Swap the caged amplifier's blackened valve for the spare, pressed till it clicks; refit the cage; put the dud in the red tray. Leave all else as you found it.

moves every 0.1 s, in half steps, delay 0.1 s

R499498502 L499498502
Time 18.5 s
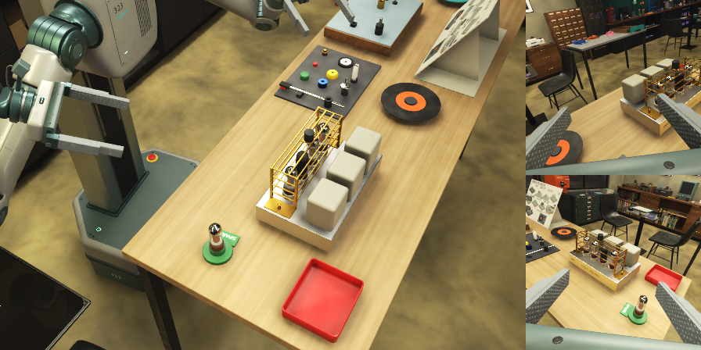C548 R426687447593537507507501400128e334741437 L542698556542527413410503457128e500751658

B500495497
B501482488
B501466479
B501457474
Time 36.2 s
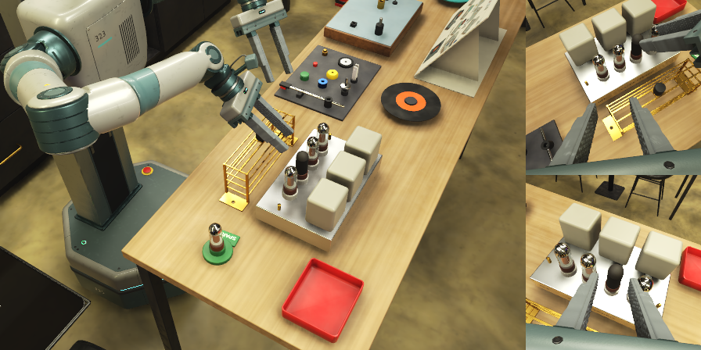C548 R511718467568571482474500403044e410655417 L508707513535581452419500441048e522684614

Re490526507 Le496522493
Re490528507 Le496522493
Re490528507 Le496522493
Re490528507 Le496522493
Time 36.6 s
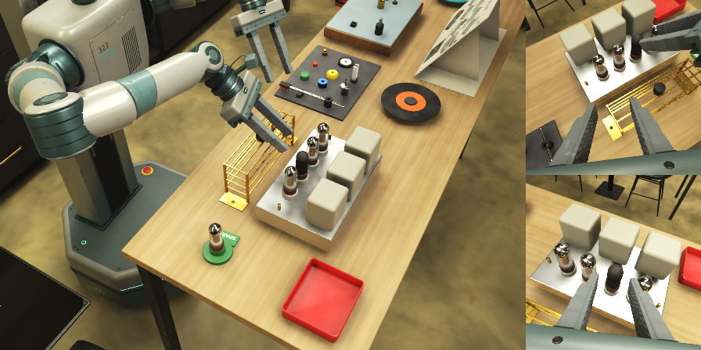C548 R511718467568571482474500403044e407659418 L508707513535581452419500441048e521687613

R498498501e492528507 L499498502e494522493
Re493526506 Le496520495
Re495522506 L498500501e496516495
R498500501e497518505 Le496514495
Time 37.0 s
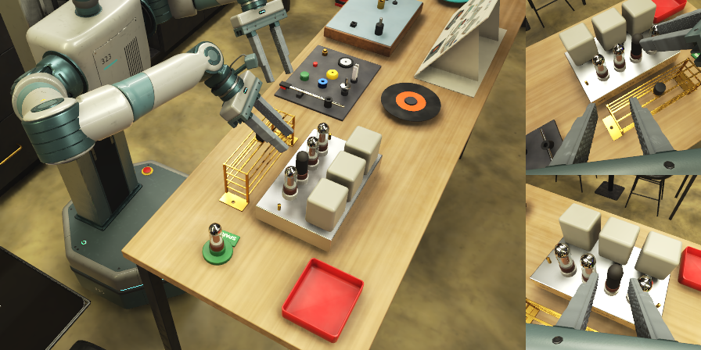C548 R511718467568571482474500403044e405663419 L508707513535581452419500441048e520690612

Re499516504
hold
hold
hold
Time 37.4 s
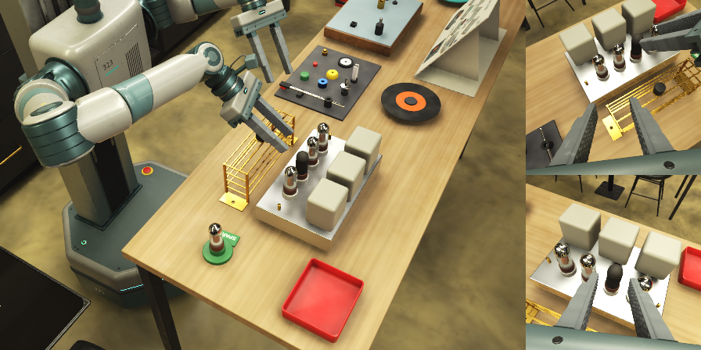C548 R511718467568571482474500403044e405664420 L508707513535581452419500441048e520691612

hold
R508514498499498496500
R519530492498498494500
R532548488497496490500
R540558486497496489500
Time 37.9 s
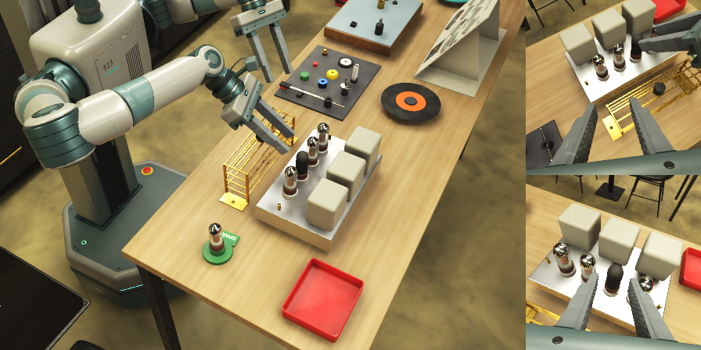C548 R513721466570569482475500403044e406667419 L508707513535581452419500441048e520691612

R538562487497496489500
R532554488497498490500
R525546493e524550491
R517534495e522550489
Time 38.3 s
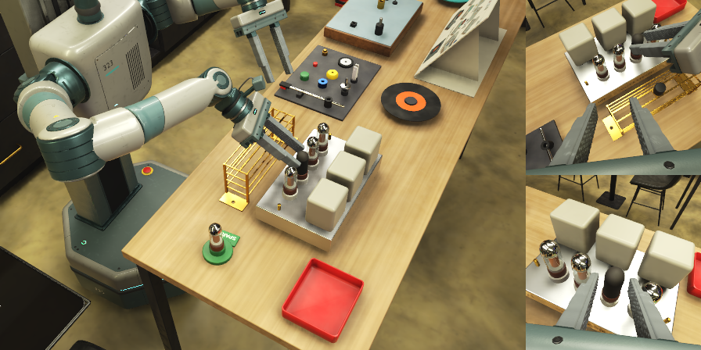C548 R520732464574565482477500403044e410675417 L508708513535581452419500441048e520691612

R510522497
hold
hold
R499498502500500500460
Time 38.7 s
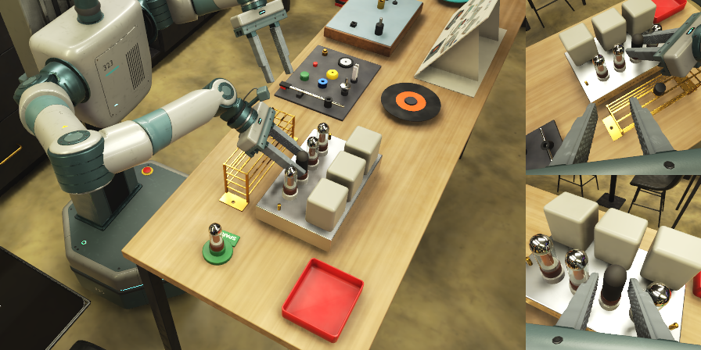C548 R522736463574564482476500403044e412679416 L508708513535581452419500441048e520691612

R499496502500500500460
R500498500500500500470
hold
R498496501
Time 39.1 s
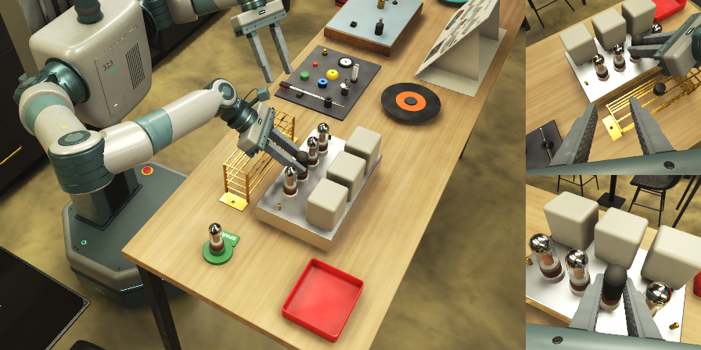C548 R521736463574564482476500403028e412679417 L508708513535581452419500441048e520691612

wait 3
R498486501
R499472502
R501448502e493480504
R499430502e492474507
R498410501e488470508
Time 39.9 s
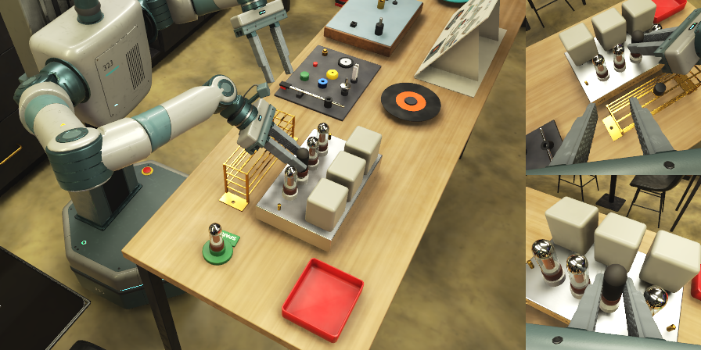C548 R522730464574564482477500403028e411676417 L508708513535581452419500441048e520691612

R497390497e484466509 L498500499
R497380484500498500500e470448511 L490502488500502500500
R497386468500494500500e457442509 L483506470500504500500
R495416435501488502500e440454495 L468514443500506500500
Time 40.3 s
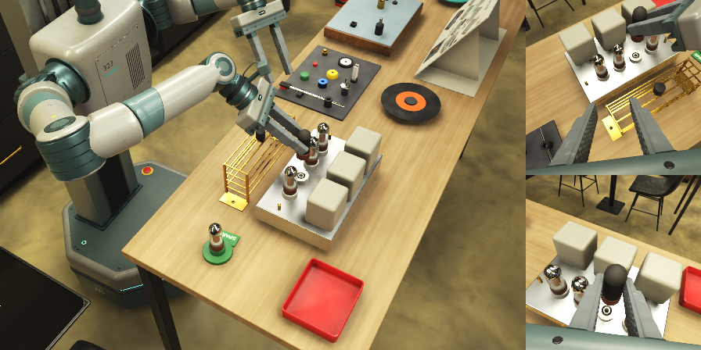C548 R522713462574565482477500403028e406667419 L507708512534581452419500442048e520691610

R494452404501484504500e434488476 L459522418500510500500
R494488383501482504500e439518462 L449528398498512501500
R494510375501482504500e443526463 L443532388498514499500
R494526376499482504500e452532464 L440532384498514499500
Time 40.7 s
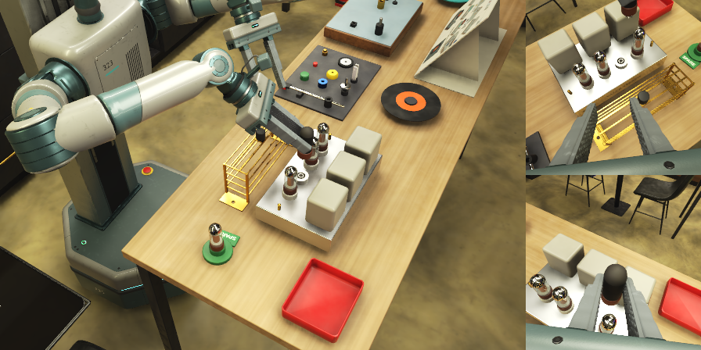C548 R521705446574567490486500401028e395667414 L501712498531581450416500446048e519692595

R494534381499482504500e460528472 L440532384498514499500
R493542385499482504500e470526478 L441532386498514499500
R493548385499482504500e480528481 L443532386498514499500
R493550387499482504500e489528483 L443532386498514499500
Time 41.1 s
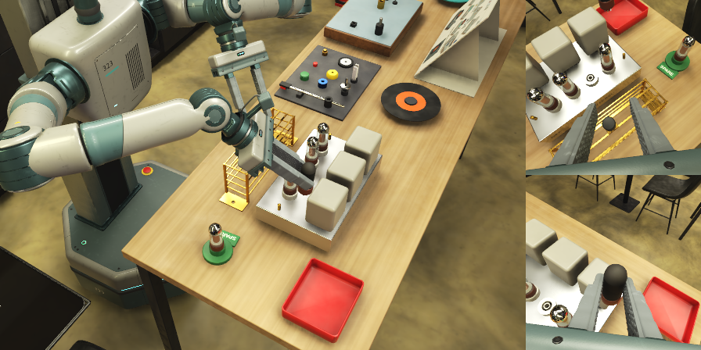C548 R521712426572569498497500400028e388671409 L491718478528580447412500453048e516694577

R493550387497482505500e500532485 L441532386498514501500
R493552387497482505500e509536487 L441532386498514501500
R494552389499482504500e520536490 L441532386498514499500
R495550393499482502500e525532494 L441532386496514499500
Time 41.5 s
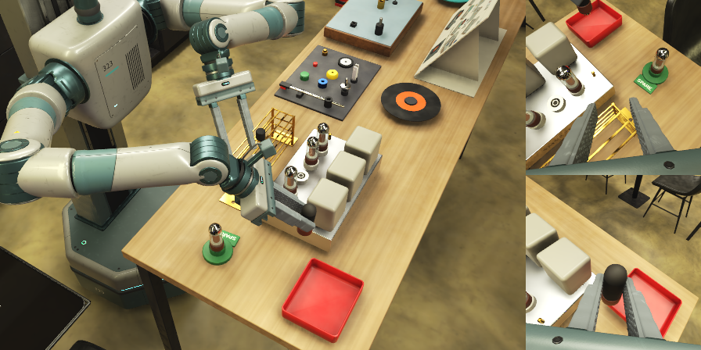C548 R520721406570571506508500400028e388677407 L482724458523580445408500460048e509697560

R495546401499484502500e534536496 L441530388496514499500
R495536422497488503500e535530500 L445530393496514499500
R497524447499492502500e534522502 L449526400498512499500
R498512471e525508505 L458522421498510499500
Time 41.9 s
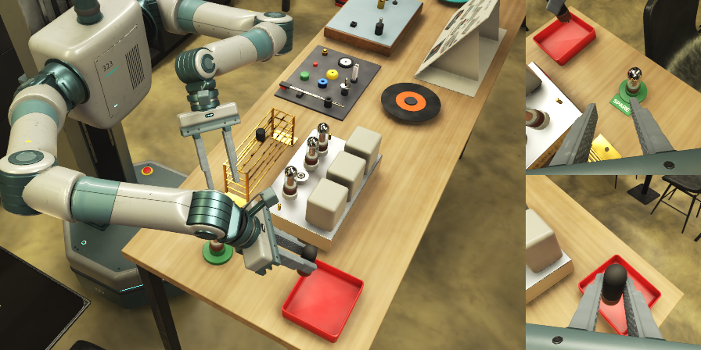C548 R520729390568573512517500401028e392681406 L472729438519580442405500468048e500700545

R497502489498498501500e515508502 L468514443498508499500
Re511504501 L482506468
R499496504
hold
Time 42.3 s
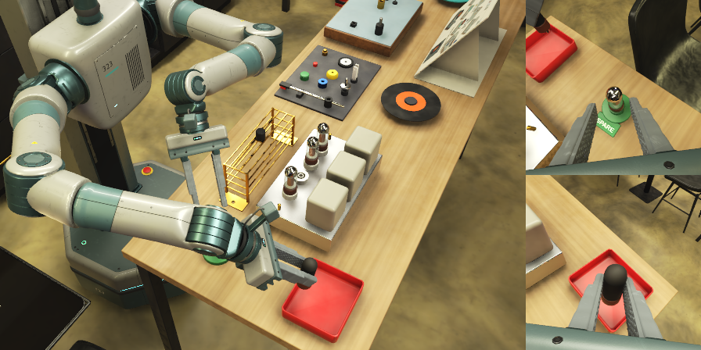C548 R519730387567573512518500402028e393681407 L467732428517579441404500472048e496701539

hold
hold
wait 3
R499494504 L500496506
hold
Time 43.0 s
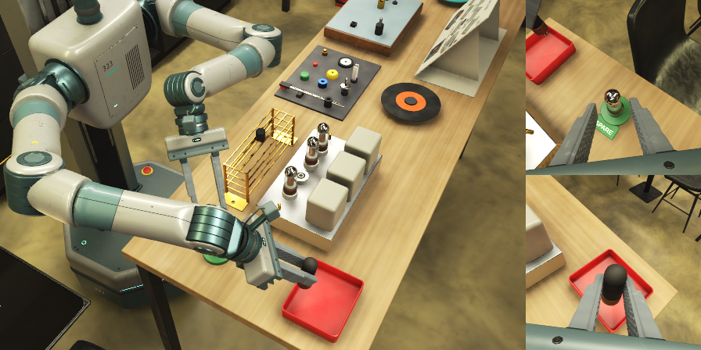C548 R519730387567573512518500402028e393681407 L467732428517579441404500472048e496701539

hold
hold
hold
L503512495
L506526484
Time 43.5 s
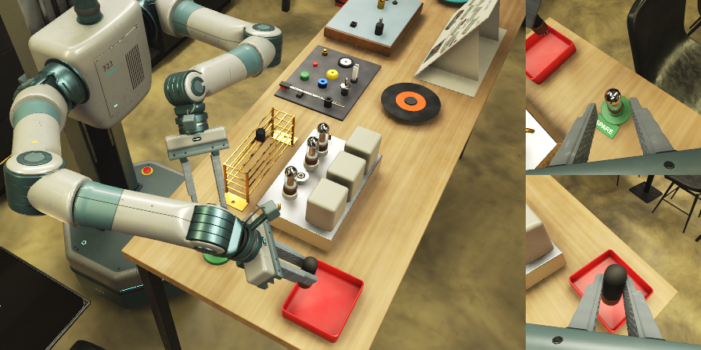C548 R520730387567573512518500402028e393681407 L468732428517579441404500472048e496702539

L508546472
L509558466
L509558468
L508552472
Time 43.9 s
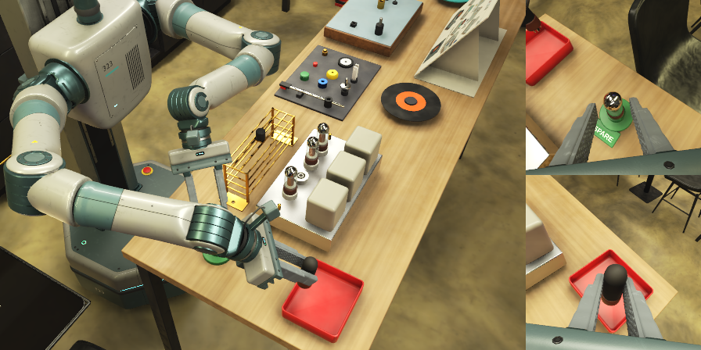C548 R520730387567573512518500402028e393681407 L469742422517579441404500472048e494707537

L506542479498500501500
L504532484
L503520491
hold
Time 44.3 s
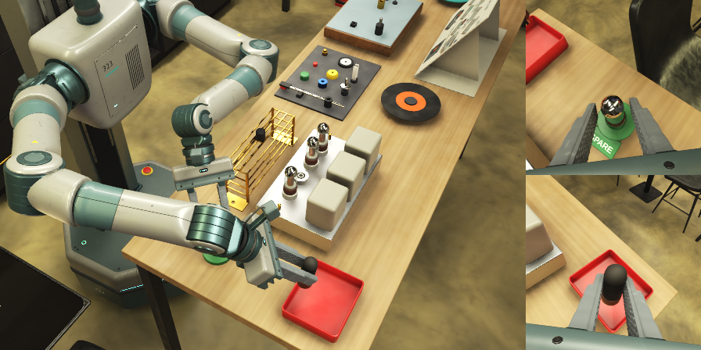C548 R520730387567573512518500402028e393681407 L470748419517579441404500472048e493711535

hold
L499496502500500500460
L499496502500500500460
L499496502500500500460
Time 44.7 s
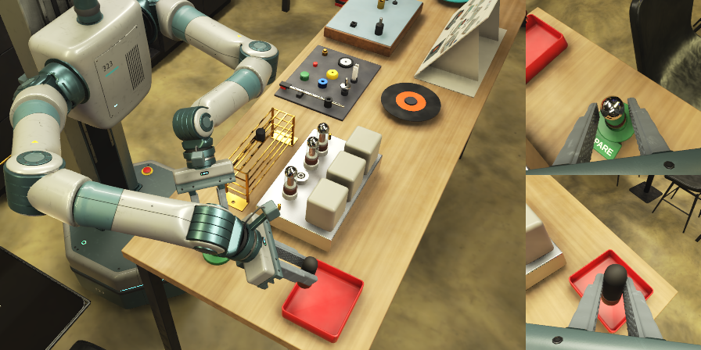C548 R520730387567573512518500402028e393681407 L471748419517579441404500472029e493711535

L499498502500500500490
L499498504500500500490
L499496504500500500490
hold
L499496502
hold
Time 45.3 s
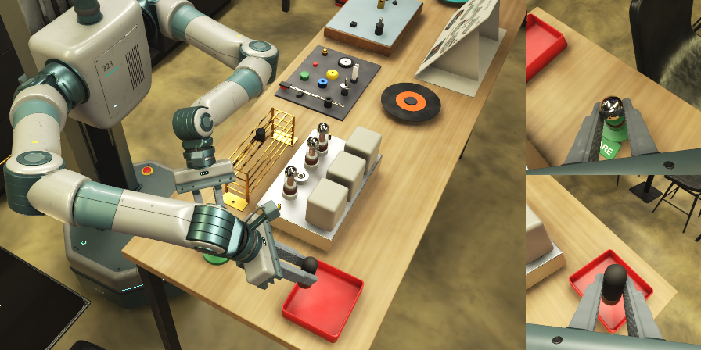C548 R520730387567573512518500402028e393681407 L471748419517579441404500472028e493711535

hold
hold
hold
L499482502
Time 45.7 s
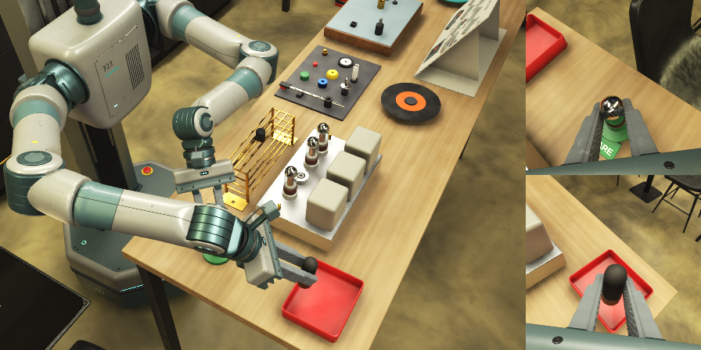C548 R520730387567573512518500402028e393681407 L470748419517579441404500472028e493711535

L499464502
L499432502
L502410508
L514396527498494501500
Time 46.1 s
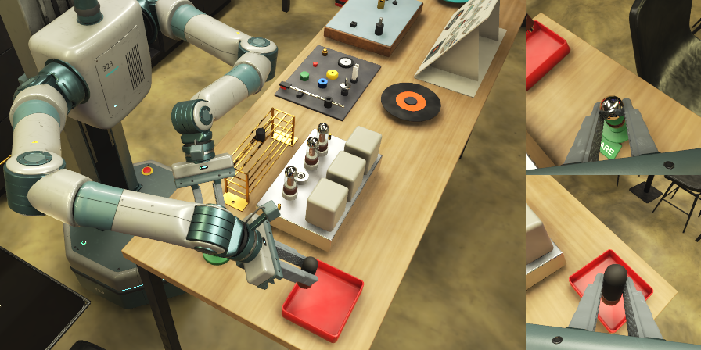C548 R520730387567573512518500402028e393681407 L471740419517579441404500472028e492706535

L531398553500488500500
L551414581500480500500
L563432600500476500500
L571450610500472500500
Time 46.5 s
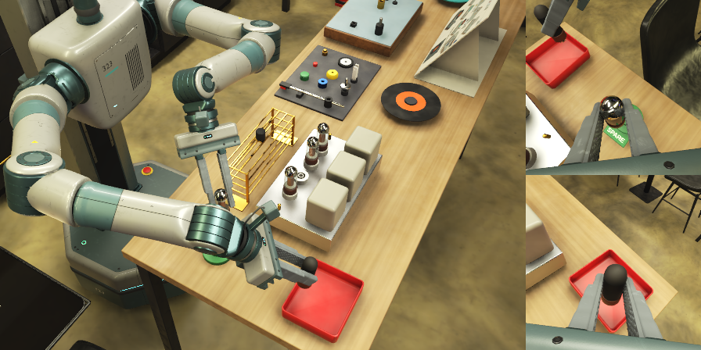C548 R520730387567573512518500402028e393681407 L478725430522579443407499463028e497697542

L574458614500472500500
L575466617502472499500
L575472617502472499500
L575478619502472501500
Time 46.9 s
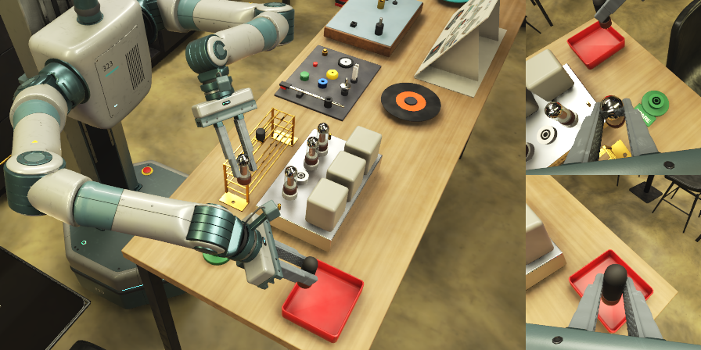C548 R520730387567573512518500402028e393681407 L490718449531579447414500449028e506693556

L575484619502472501500
L573492618501474502500
L568498609500476500500
L554502590500482500500
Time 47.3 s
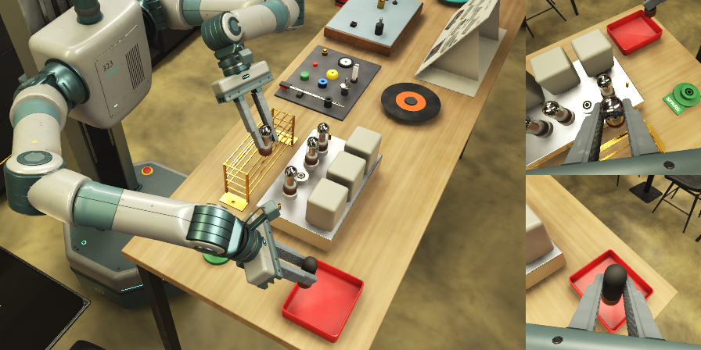C548 R520730387567573512518500402028e393681407 L502717468539579452423499436028e513692572

L538504566502486499500
L522502539
hold
hold
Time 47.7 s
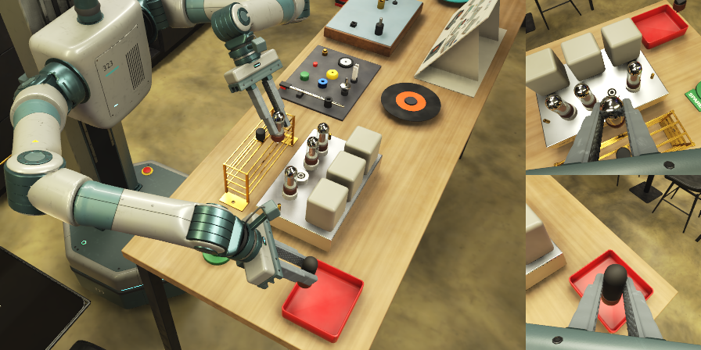C548 R520730387567573512518500402028e393681407 L508717477542579455427500432028e516693578

hold
hold
L510502491
L521508479
L538516459
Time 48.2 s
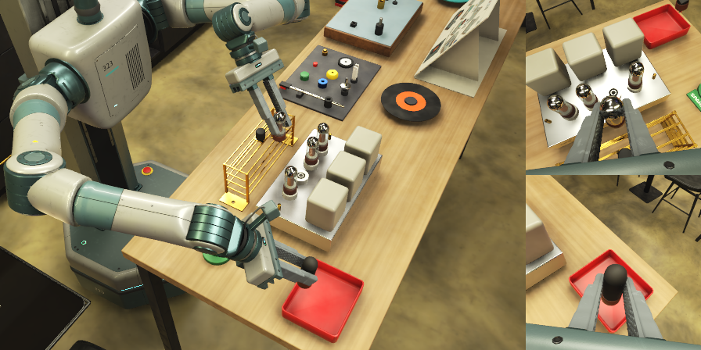C548 R520730387567573512518500402028e393681407 L509718475541579455427500432028e515693577

L551520447
L558526443
L555532446
L540540461
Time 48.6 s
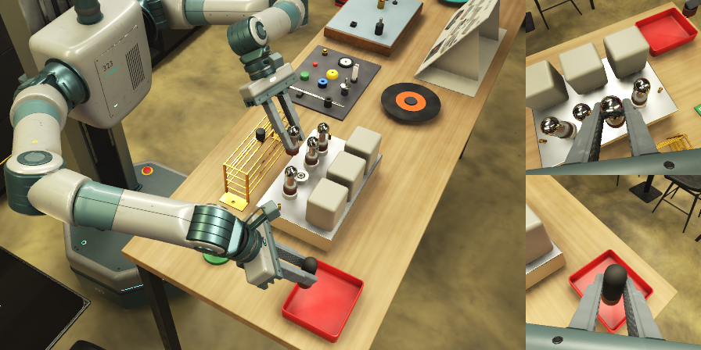C548 R520730387567573512518500402028e393681407 L518722466541580456427500432028e514696572

L524546476
L510546491
L502542499
L501534502
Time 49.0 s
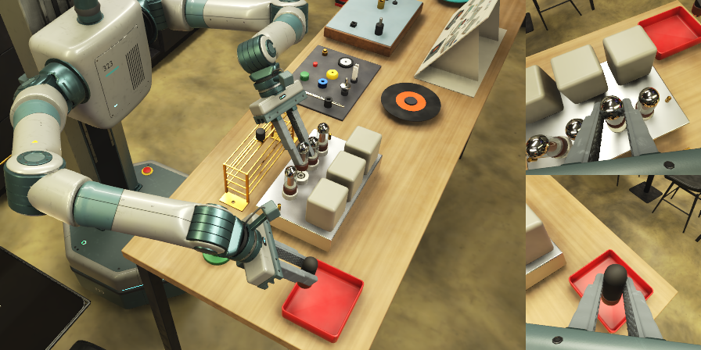C548 R520730387567573512518500402028e393681407 L521731463542579455427500432028e515702571

L499526502
L499522502
L499518502
L499510502
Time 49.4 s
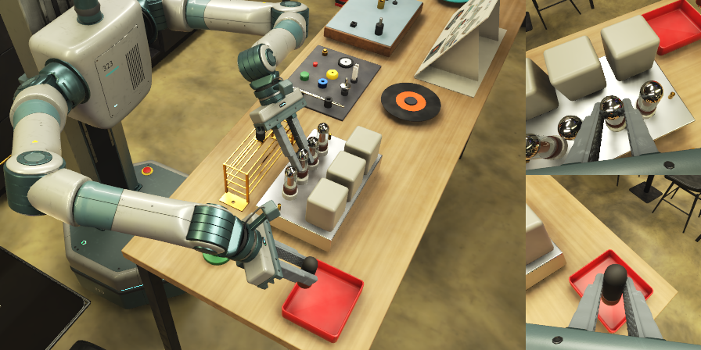C548 R520730387567573512518500402028e393681407 L522735462542579455427500432028e515705572

hold
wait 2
L499508502
L499518502
L499528502
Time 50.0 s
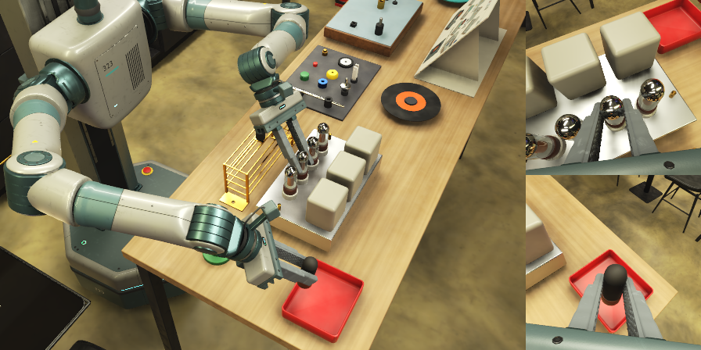C548 R520730387567573512518500402028e393681407 L521736462542579455427500432028e516705572

L499536502501500502500
L499538502
L499536502
hold
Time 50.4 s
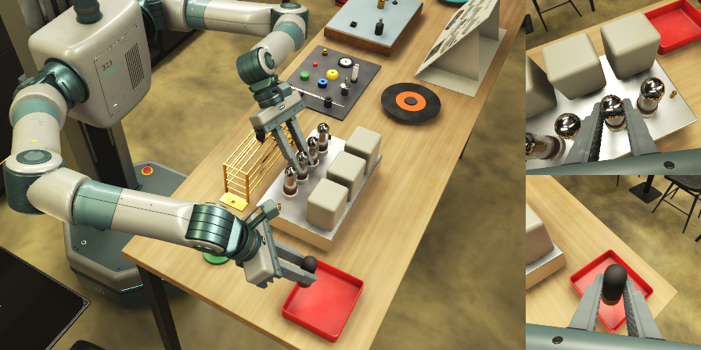C548 R519730387567573512518500402028e394681407 L522736462543578454427500432028e516706572

hold
L499526502
L499516502
L499506502
L499498502
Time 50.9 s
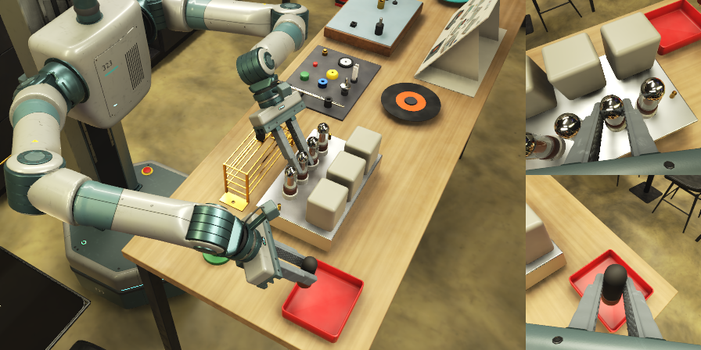C548 R520730387567573512518500402028e394682407 L522736462543578454427500432028e516706572

L499496502
hold
hold
R497496503513514502500 L499496502503500503516
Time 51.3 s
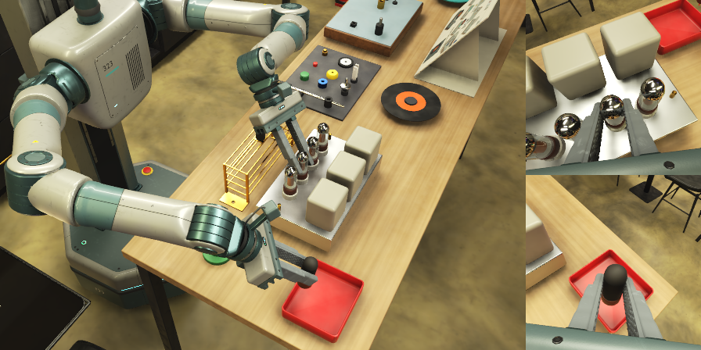C548 R520730387567573512518500402028e393681407 L522736462542578454427500432028e516706572

R497496503528530504500
R499496502548552508500
R499498502564570512500 L497496505
R499498504575580513500 L493484511
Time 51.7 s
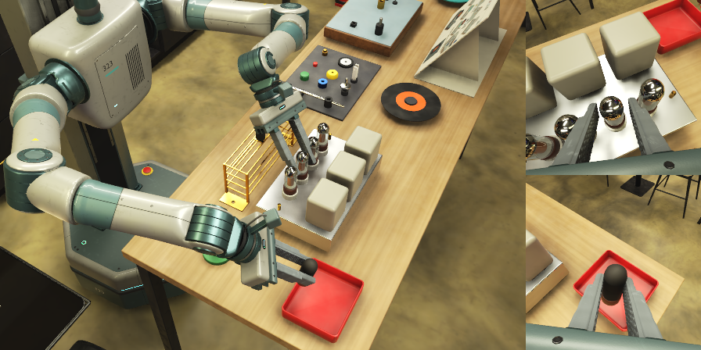C548 R519730387567573513493524403028e394679408 L521736462541579455427500432044e515705572

R499496502577586514500 L488470516
R499496502579586514500 L478448525
R499496502579586514500e514484512 L467432537
R499496502579586514500 L453430552500502500500
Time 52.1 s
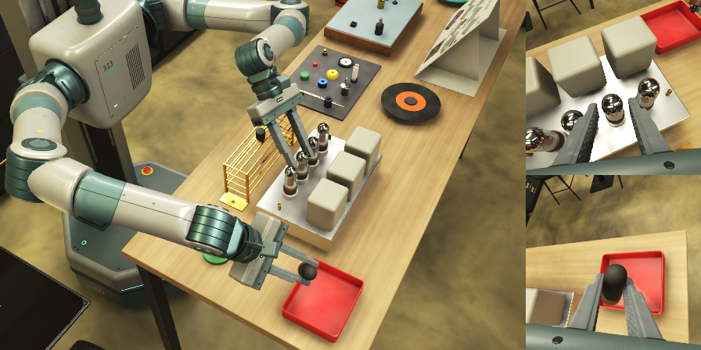C548 R520730387567573513448559439028e395675410 L518729466541579455427500432044e515701573

R497498503577588514500 L440436564501506502500
R499496504577588514500 L425454577502510501500
R499496504577588514500 L417470585502512501500
R499498502579586514500 L414482588502514501500
